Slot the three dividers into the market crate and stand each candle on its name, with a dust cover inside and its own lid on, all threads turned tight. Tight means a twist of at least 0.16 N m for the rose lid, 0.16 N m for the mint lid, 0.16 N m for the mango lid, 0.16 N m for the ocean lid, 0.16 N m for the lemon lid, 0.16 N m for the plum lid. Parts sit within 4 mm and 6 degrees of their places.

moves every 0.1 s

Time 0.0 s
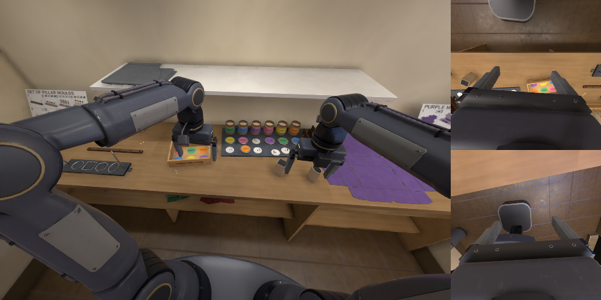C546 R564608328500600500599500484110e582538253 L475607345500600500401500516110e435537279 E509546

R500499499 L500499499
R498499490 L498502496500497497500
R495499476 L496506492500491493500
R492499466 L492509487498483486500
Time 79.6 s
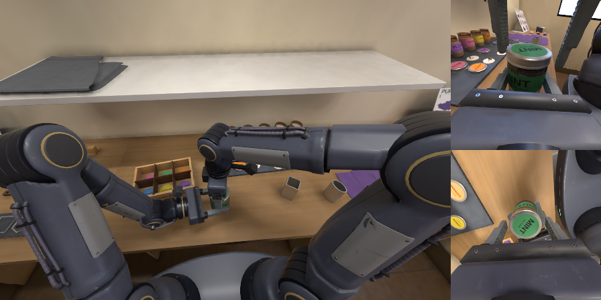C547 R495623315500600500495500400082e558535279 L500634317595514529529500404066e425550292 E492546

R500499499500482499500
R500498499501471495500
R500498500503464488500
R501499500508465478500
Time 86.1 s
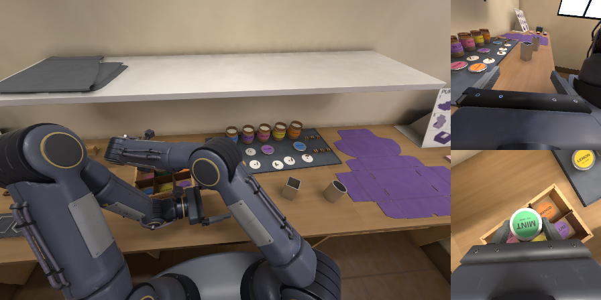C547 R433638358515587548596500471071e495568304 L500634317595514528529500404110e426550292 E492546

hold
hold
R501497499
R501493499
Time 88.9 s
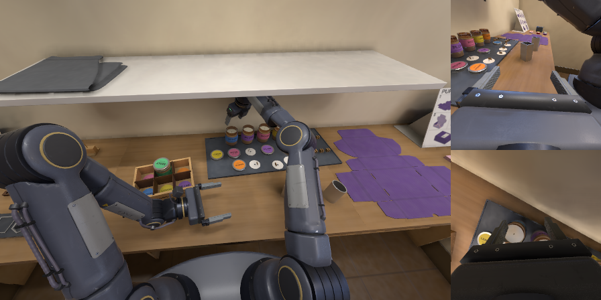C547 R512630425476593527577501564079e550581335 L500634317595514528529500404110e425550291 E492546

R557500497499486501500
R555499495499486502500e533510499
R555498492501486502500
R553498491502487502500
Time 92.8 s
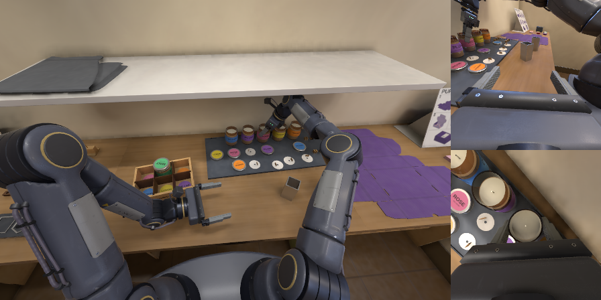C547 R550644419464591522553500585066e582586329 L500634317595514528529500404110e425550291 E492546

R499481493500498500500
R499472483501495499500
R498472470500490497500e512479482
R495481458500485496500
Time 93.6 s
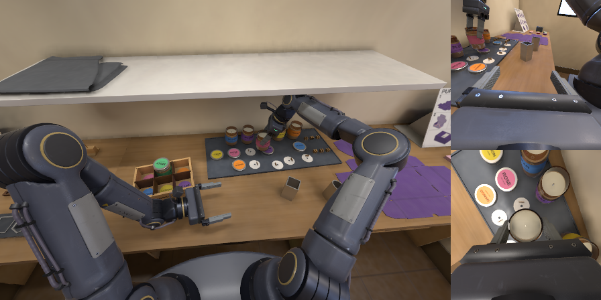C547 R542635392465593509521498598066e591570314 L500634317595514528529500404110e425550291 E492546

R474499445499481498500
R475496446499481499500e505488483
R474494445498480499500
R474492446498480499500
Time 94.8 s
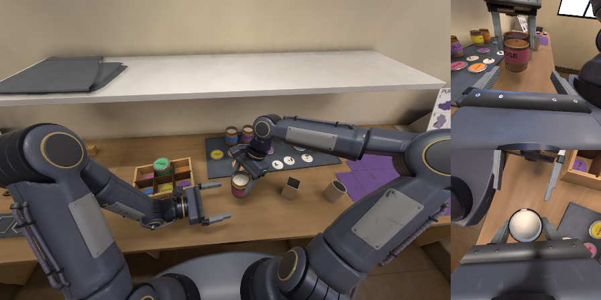C547 R510627325470593477441501580066e590555296 L500634317595514528529500404110e425550292 E492546

R458494466498483504500 L500500499500500500470
R461502479498488503500
R471506489499492503500 L500499499500500500460
R486506496 L500499499500500500460
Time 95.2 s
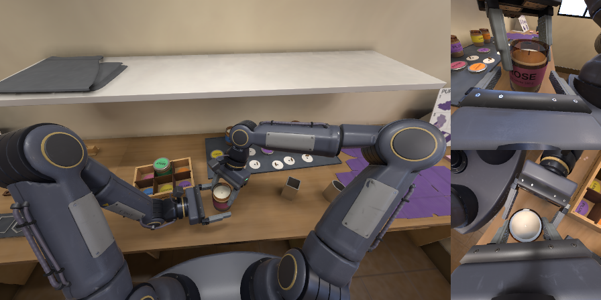C547 R495627315472591469426500567066e584558307 L500634317595514529529500404097e426550292 E492546

R497504499 L500499498500500500460
L500500499500500500460
L500500499500500500460
L500499499501500500490
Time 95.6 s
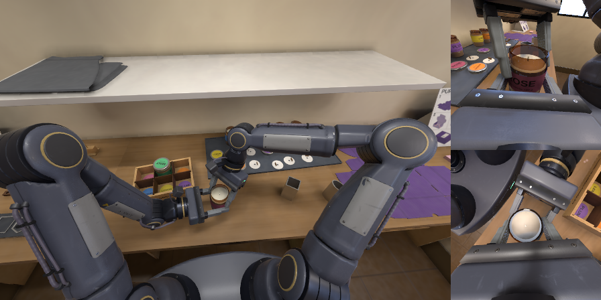C547 R494628315471591469426500567066e583558308 L500634317595514528529500404066e425550292 E492546

L500499499501500500490
L500499499500500500490
hold
hold
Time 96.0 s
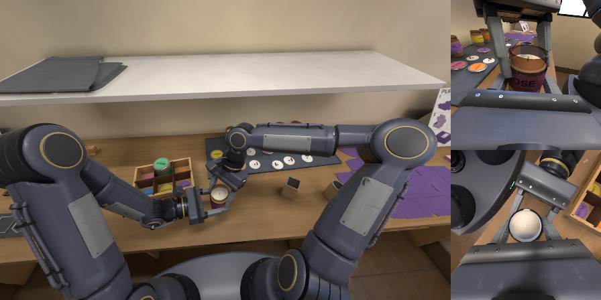C547 R494628315471591469426499567066e583559308 L500634317595514528529500404066e425550292 E492546

hold
hold
hold
R500500499500500500516
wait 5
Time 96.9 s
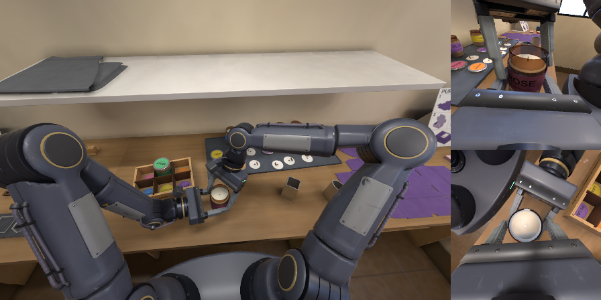C547 R494629315471591469426500567082e583559308 L500634317595514528529500404066e425550292 E492546

R500496499
R500489499
R500480499
R500473499
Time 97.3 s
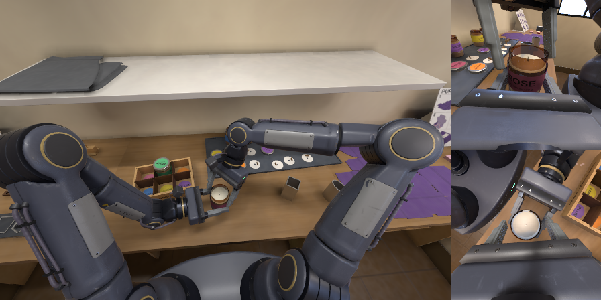C547 R494623315471591469426499567082e583557306 L500634317595514529529500404066e425550292 E492546

R505473502501499500500
R513480508503496499500
R523492516506492499460
R532504524508487499460
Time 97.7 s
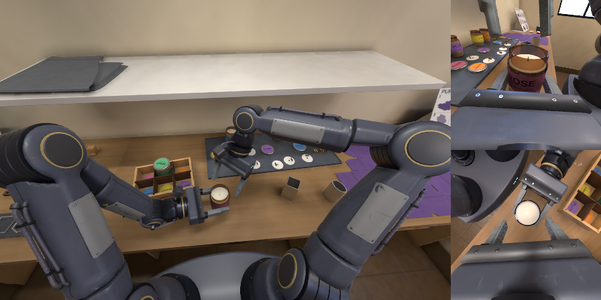C547 R501616320474593472420496561082e585555302 L500634317595514529529500404066e425550292 E492546

R538514529510484499460e517512500
R539521533510484498500
R537526535510484498500
R535527537510484497460
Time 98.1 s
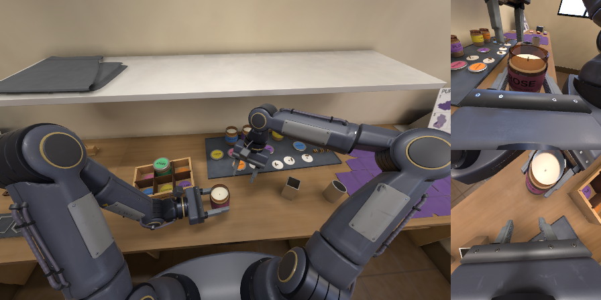C547 R517626335482596480408491539048e592561303 L500634317595514529529500404066e425550291 E492546

R532527539510483497465
R529527542509483497500
R527527545509483496500
R524525546509483495500
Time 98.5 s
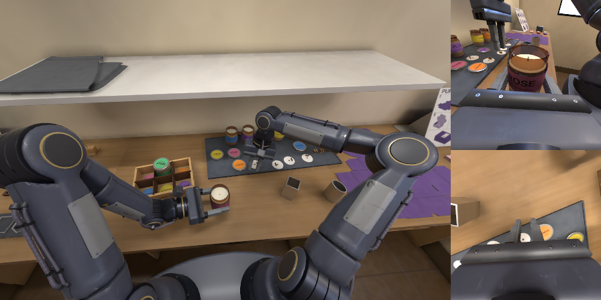C547 R529637353491599489401492514020e595569309 L500634317595515529529500404066e425550291 E492546

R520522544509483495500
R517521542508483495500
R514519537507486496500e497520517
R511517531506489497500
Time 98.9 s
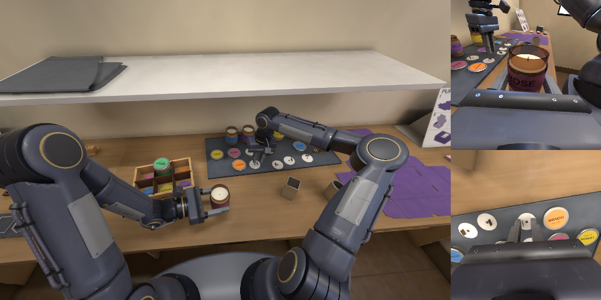C547 R536647370498600498400498491020e593577317 L500634317595514529529500404066e425550291 E492546

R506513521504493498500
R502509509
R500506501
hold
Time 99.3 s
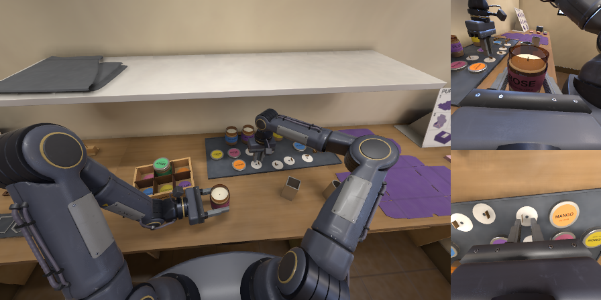C547 R538650374500600500401500486020e593581319 L500634317595514529529500404066e425550291 E492546

hold
hold
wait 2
R506496500500498500500
R514493500500496500500
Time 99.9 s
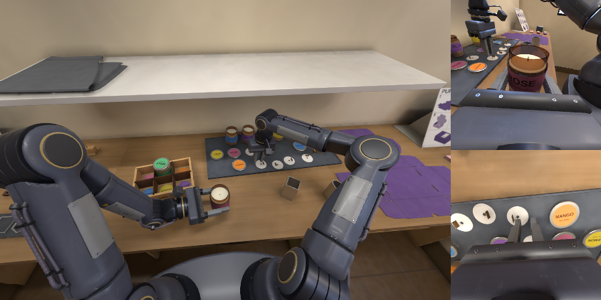C547 R538650374500600500401500485020e593581319 L500634317595514529529500404066e425550291 E492546

R519494500500495500500
R518497500500495500500
R512502500
R504504499
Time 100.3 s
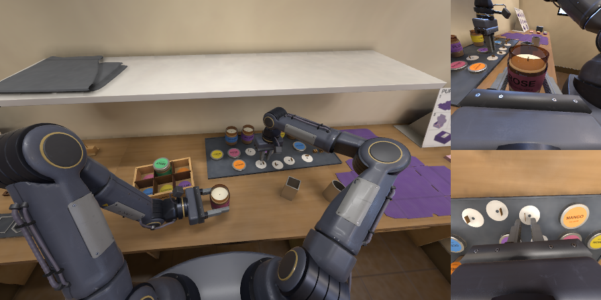C547 R545649375499600500402499479020e596580316 L500634317595514529529500404066e425550291 E492546

R500503499
R499501499
hold
hold
hold
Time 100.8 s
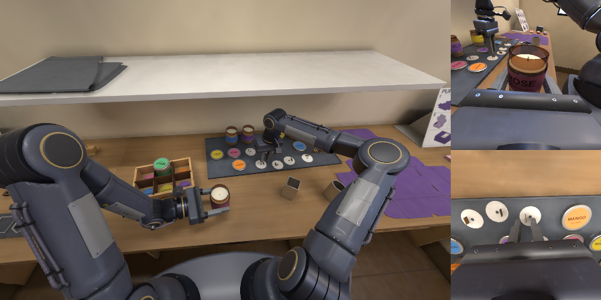C547 R545650375499600500402499479020e597580316 L500634317595514529529500404066e425550291 E492546

R499503499
R499507499
R500509499
R500508499
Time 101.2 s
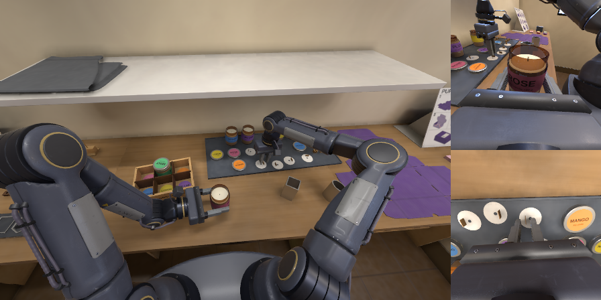C547 R545653375500600500402500479020e597581317 L500634317595514529529500404066e425550291 E492546

R500507498500500499500e501507503
R499505498
R499502499
hold
hold
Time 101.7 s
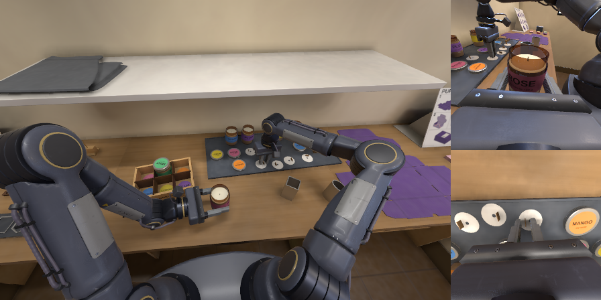C547 R545655375500600500402500479020e597583317 L500634317595514529529500404066e425550291 E492546

R500499499500500500480
hold
hold
hold
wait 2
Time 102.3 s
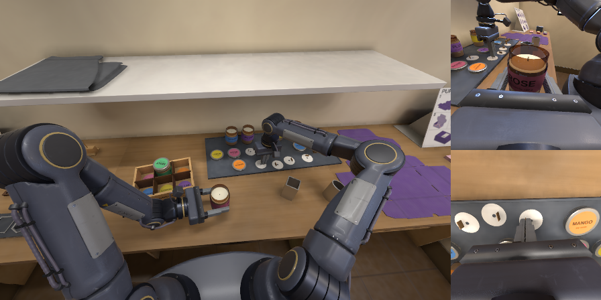C547 R545655375500600500402500479000e597583317 L500634317595514529529500404066e425550291 E492546

hold
R500494499
R498487497
R492481488500501500500
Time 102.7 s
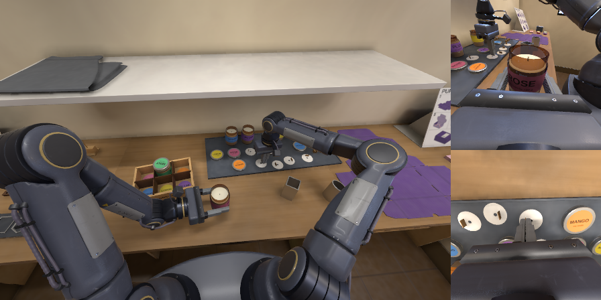C547 R545652374500600500402500480000e597582317 L500634317595514529529500404066e425550291 E492546

R484477478499503501500
R477475467497506501500
R472473460495508501500
R471473455495508500500e493481491
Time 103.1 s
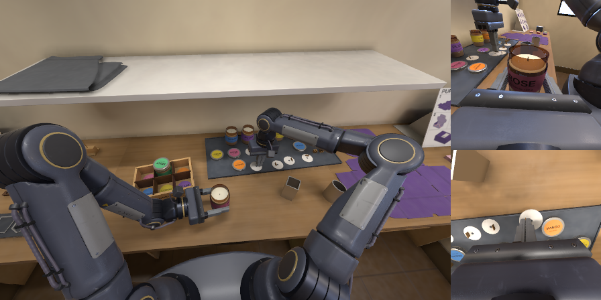C547 R535641360499600495401498489000e595574313 L500634317595514528529500404066e425550291 E492546

R472474455495508500500
R473474455495508501500
R472472456495508501500
R472469459494508500500
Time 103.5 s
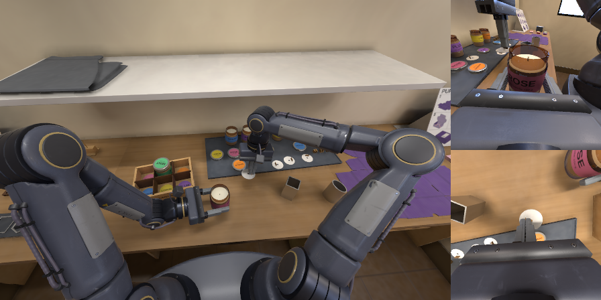C547 R523630341498599489400498500000e592565308 L500634317595514528529500404066e425550291 E492546

R472464462494508500500
R471461466494508500500
R468461469495508500500
R465470469495508500500
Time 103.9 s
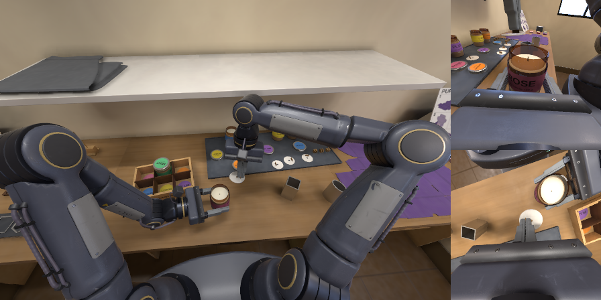C547 R511614327496598482401499512000e585557305 L500634317595514529529500404066e425550291 E492546

R463481468495508500500
R467494470495506500500e481498512
R474504475497504500500e485501512
R486508485498502500500
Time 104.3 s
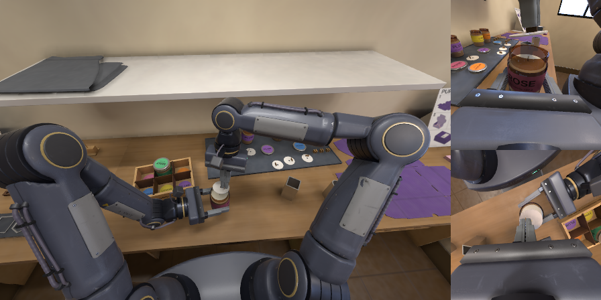C547 R498613316496597477402500520000e577555308 L500634317595514529529500404066e425550292 E492546

R495507494499501500500
R500504499
hold
hold
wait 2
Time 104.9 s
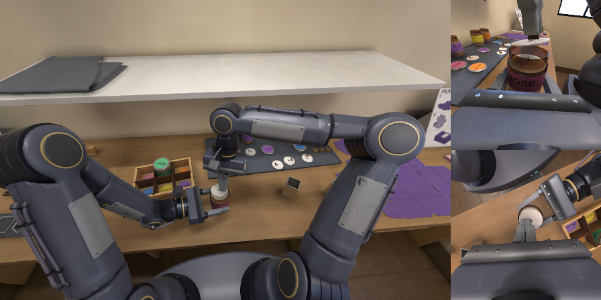C547 R498615315495597476402500521000e576555309 L500634317595514529529500404066e425550292 E492546

hold
hold
hold
R501500499
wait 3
R500503499
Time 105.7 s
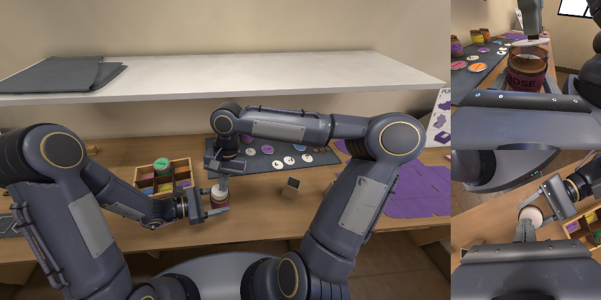C547 R498615315495597476402500521000e576555309 L500634317595514529529500404066e425550292 E492546

R500507498500500501500
R500509499
R501508501
R500508501
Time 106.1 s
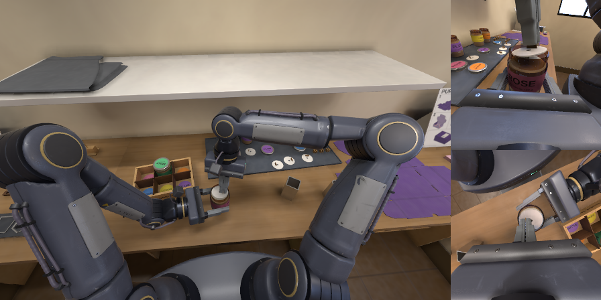C547 R498619316494597476402499521000e577556310 L500634317595515529529500404066e425550292 E492546

R500507500501500500500
R500506498507500499500
R500505497513500497500
R500504496516500496500
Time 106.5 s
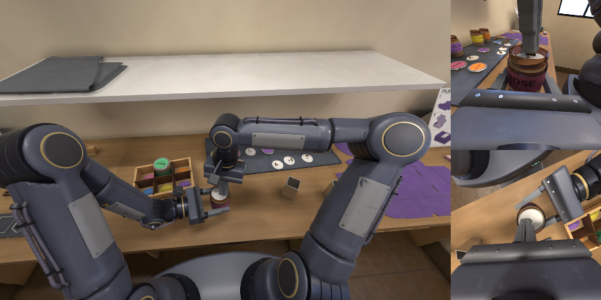C547 R498621315497599488402499520000e576554308 L500634317595514528529500404066e425550292 E492546

R500503498516500497500
R500501499510500498500
hold
hold
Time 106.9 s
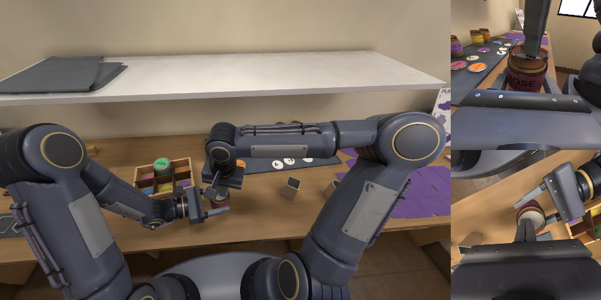C547 R498622315499600500402499520000e574550303 L500634317595514528529500404066e425550292 E492546

hold
R500500498500500500510
R500500498500500500508
R500499499
hold
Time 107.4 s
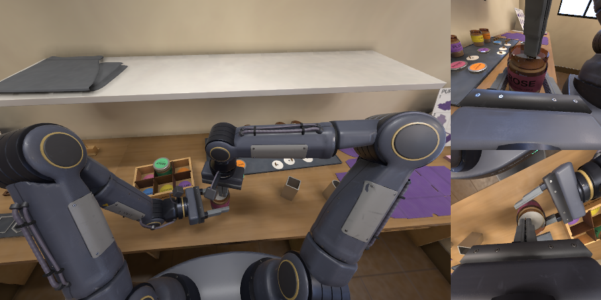C547 R498622315499600500402499520008e574550303 L500634317595514529529500404066e425550292 E492546

hold
hold
R500498499
R500490499
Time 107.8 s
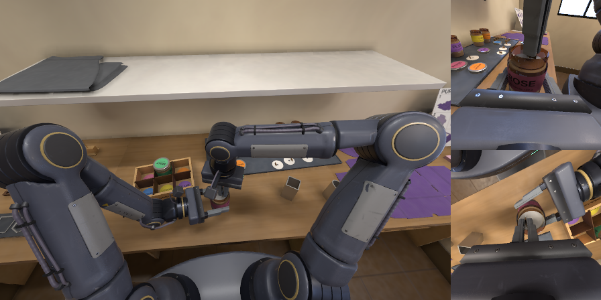C547 R498622315499600500402499520007e574550303 L500634317595514529529500404066e425550292 E492546

R501482501
R503481511500501500500
R505487525500502500540
R508498539500502500540
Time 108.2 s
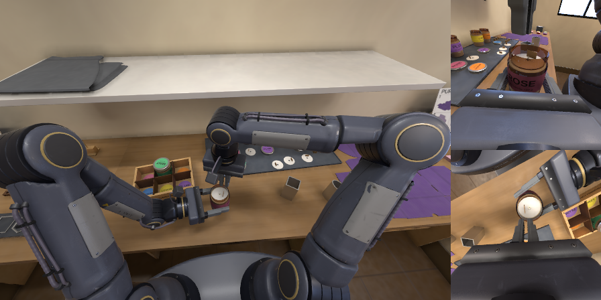C547 R499615323499600500403499522007e575550302 L500634317595514529529500404066e425550292 E492546

R510509548500503500540
R510523547500504500540e501520525
R509533542501504500540e501522526
R508538540501503500540
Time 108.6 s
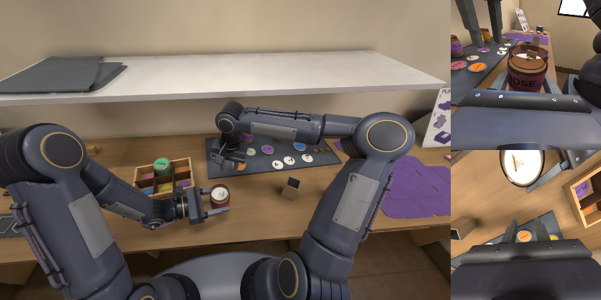C547 R503626342499600499404500527044e576558312 L500634317595514529529500404066e425550292 E492546

R508537541501503500540
R508532546501503500532
R507523549501503500500
R507519552501504500500
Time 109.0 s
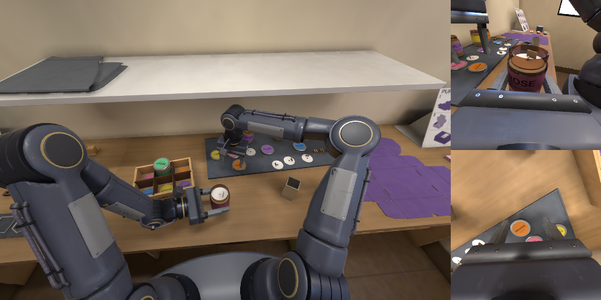C547 R506638362499600499405500531078e574567321 L500634317595514529529500404066e425550292 E492546

R507517554501504499500e488527523
R507516551501503499500
R507516550501503500500
R506515542501503500500
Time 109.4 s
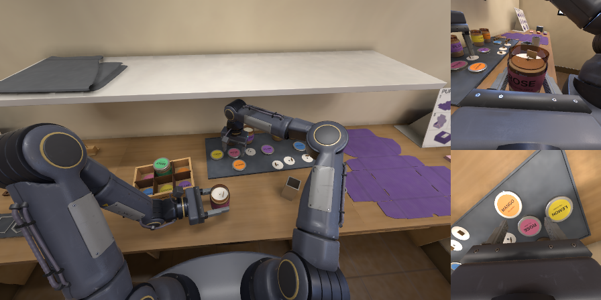C547 R509646384500600500407500536079e568578330 L500634317595514529529500404066e425550291 E492546

R505514533501502500500
R503510518
R501506506
R499502499
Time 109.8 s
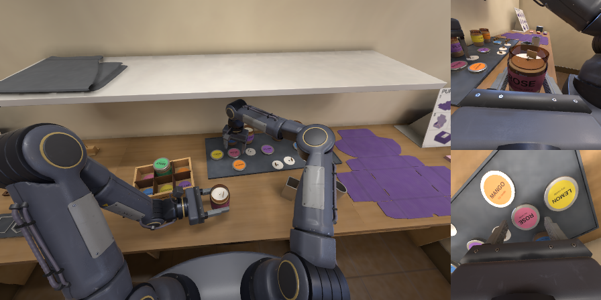C547 R510650391500600500407500537079e564583334 L500634317595514529529500404066e425550291 E492546

hold
R500499499
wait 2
R500504499
R500509498
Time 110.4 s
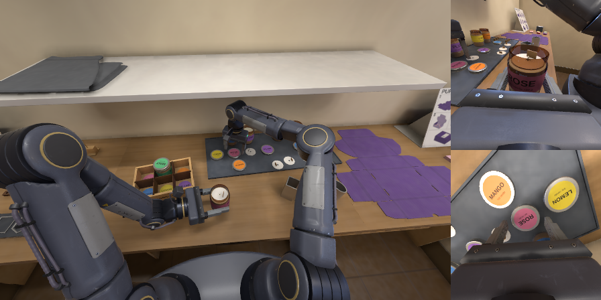C547 R510651390500600500407500537079e564583334 L500634317595514529529500404066e425550291 E492546

R500512498
R500511499
R500510499
R500507499
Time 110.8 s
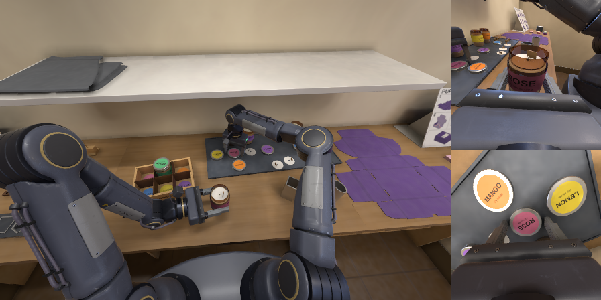C547 R510656390500600500407500537079e564585335 L500634317595514529529500404066e425550291 E492546

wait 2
R500499499500500500460
R500499499500500500460
R500499499500500500460
hold
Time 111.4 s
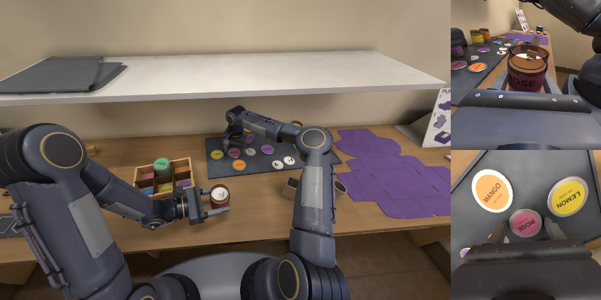C547 R510657390500600500407500537073e564586335 L500634317595514529529500404066e425550291 E492546

R500499499500500500460
R500499499500500500490
R500498499500500500490
R500493499500500500490
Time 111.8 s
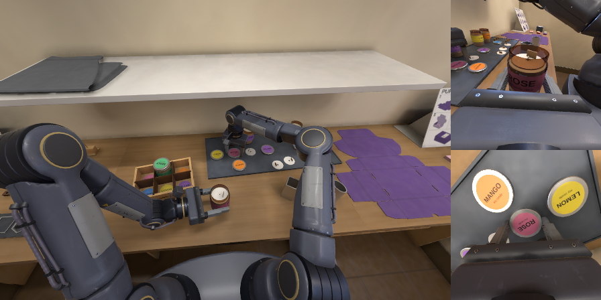C547 R510656390500600500407500537067e564586335 L500634317595514529529500404066e425550291 E492546

R500486498
R497476492500499500500e502492496
R494469484500497500500
R494468471500495500500
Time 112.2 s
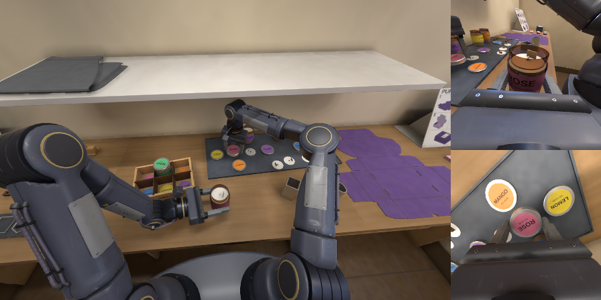C547 R509646386500600500406500535067e565582333 L500634317595514528529500404066e425550291 E492546

R494473458500493500500
R496480449500493500500
R497485445500492500500e518478480
R498486444499492500500e517480479
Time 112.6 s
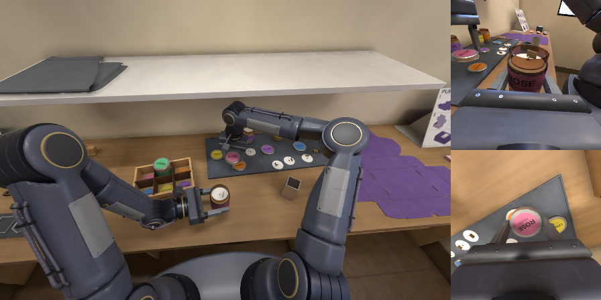C547 R507638365500600501403500524067e572571324 L500634317595514528529500404066e425550292 E492546

R498484445499493500500e514480478
R497477447499493500500e511478477
R496470453499493500500e507479477
R495462460499492500500e503479478
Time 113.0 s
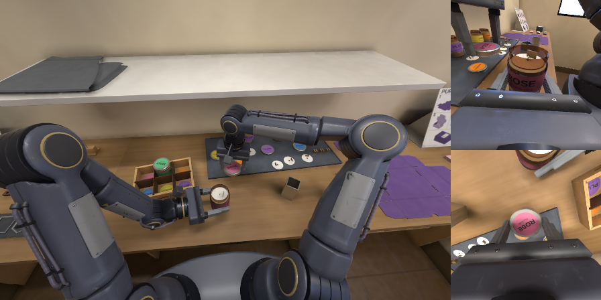C547 R506628344500600501401500514067e577561314 L500634317595514528529500404066e425550292 E492546

R493457465499492500500e500482480
R489459465500492500500
R486468463500493500500
R484483459499493500500
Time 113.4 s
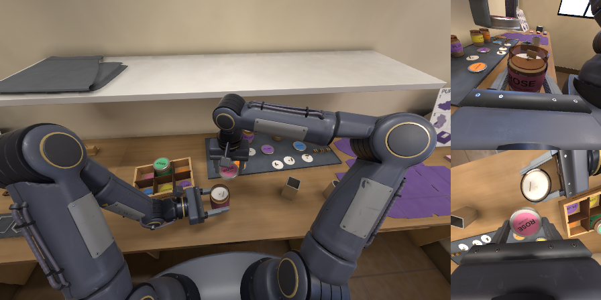C547 R501613329500600501400500503067e576553306 L500634317595514528529500404066e425550292 E492546

R482496456499493500500
R484505460500494500500
R487507467500496500500
R493508481
